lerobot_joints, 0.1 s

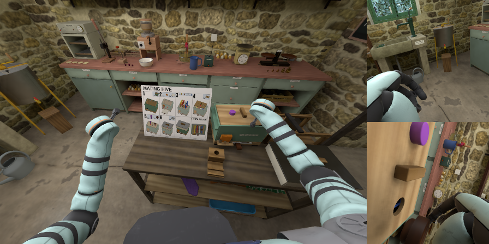R joints 26 45 -11 91 22 -83 14, 555 -497 1128, 12 -81 -57, 99 15 0, 28, tips 13 11 105, 13 65 105, 5 38 53. L joints 21 12 -6 116 18 -126 133, 497 300 1135, 57 -5 -82, -19 -98 -7, 23, tips 14 -14 91, 14 -64 91, 5 -36 62. Torso joints 432. Base. Head -6 45. Camera 76 -10 1567, 70 -8 -71, -11 -99 0
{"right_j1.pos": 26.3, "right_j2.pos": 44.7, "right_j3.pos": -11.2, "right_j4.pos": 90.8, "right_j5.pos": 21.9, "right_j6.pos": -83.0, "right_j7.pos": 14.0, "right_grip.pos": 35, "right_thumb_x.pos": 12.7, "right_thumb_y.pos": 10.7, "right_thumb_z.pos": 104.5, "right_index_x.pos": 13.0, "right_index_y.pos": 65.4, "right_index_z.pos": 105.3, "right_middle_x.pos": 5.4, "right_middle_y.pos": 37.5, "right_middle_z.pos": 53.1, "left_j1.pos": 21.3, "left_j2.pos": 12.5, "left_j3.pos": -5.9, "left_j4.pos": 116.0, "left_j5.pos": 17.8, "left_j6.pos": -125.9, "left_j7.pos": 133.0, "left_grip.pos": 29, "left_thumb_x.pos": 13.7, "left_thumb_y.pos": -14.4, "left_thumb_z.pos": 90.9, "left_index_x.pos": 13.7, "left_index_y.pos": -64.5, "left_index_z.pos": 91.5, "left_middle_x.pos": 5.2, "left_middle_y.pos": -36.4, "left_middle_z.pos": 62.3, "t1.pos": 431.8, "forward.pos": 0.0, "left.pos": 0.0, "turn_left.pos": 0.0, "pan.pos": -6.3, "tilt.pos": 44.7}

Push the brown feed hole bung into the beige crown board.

{"right_j1.pos": 32.8, "right_j2.pos": 42.1, "right_j3.pos": -14.1, "right_j4.pos": 80.1, "right_j5.pos": 17.6, "right_j6.pos": -79.1, "right_j7.pos": 14.3, "right_grip.pos": 16, "right_thumb_x.pos": 13.7, "right_thumb_y.pos": 32.4, "right_thumb_z.pos": 100.5, "right_index_x.pos": 15.0, "right_index_y.pos": 44.8, "right_index_z.pos": 100.5, "right_middle_x.pos": 5.4, "right_middle_y.pos": 37.5, "right_middle_z.pos": 53.0, "left_j1.pos": 21.2, "left_j2.pos": 12.4, "left_j3.pos": -5.8, "left_j4.pos": 116.2, "left_j5.pos": 17.9, "left_j6.pos": -126.0, "left_j7.pos": 133.0, "left_grip.pos": 29, "left_thumb_x.pos": 13.7, "left_thumb_y.pos": -14.3, "left_thumb_z.pos": 90.9, "left_index_x.pos": 12.9, "left_index_y.pos": -65.4, "left_index_z.pos": 92.1, "left_middle_x.pos": 5.2, "left_middle_y.pos": -36.4, "left_middle_z.pos": 62.4, "t1.pos": 431.8, "forward.pos": 0.0, "left.pos": -0.1, "turn_left.pos": 0.0, "pan.pos": -6.3, "tilt.pos": 44.7}
